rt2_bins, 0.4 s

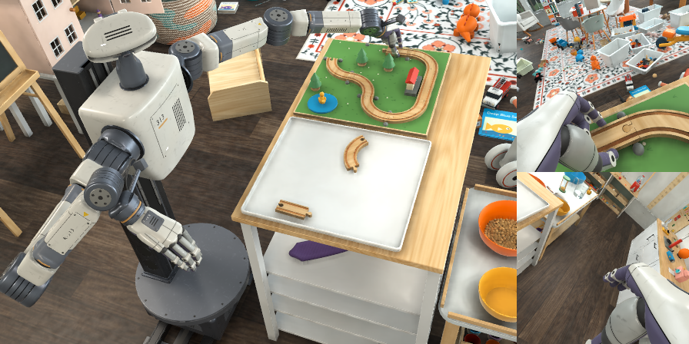R 356 -395 1073, 0 0 -100, 100 0 0, 96, tips 15 -12 123, 21 106 124, 4 106 125, -13 107 122, -28 104 102. L 602 791 828, 37 1 -93, -1 -100 -1, 21, tips 15 -22 124, 15 -72 125, 6 -45 62, -10 -42 56, -22 -42 51. Base. Camera 920 -946 2069, -34 60 -72, 92 37 -13

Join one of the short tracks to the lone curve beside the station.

0 128 128 128 128 128 128 0 128 128 128 128 128 128 128 128 128 128 128 128 128 128 128 128 128 128 128 128 128 201 127 142 131 126 114 131 128 128 128 128 129 128 128 128 128 128 128 128
